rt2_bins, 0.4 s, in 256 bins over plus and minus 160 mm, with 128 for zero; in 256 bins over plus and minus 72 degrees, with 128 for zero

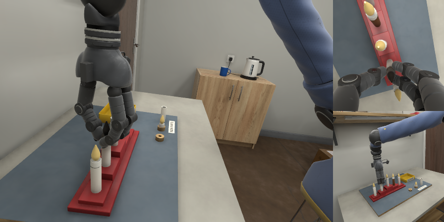R 841 44 978, -1 0 -100, -91 41 1, 7, tips 0 -14 176, 15 16 178, -15 13 177. Camera 738 411 1198, -5 -92 -38, -99 1 12

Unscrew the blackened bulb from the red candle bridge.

0 128 131 128 128 127 215 255 128 128 128 128 127 127 128 128 128
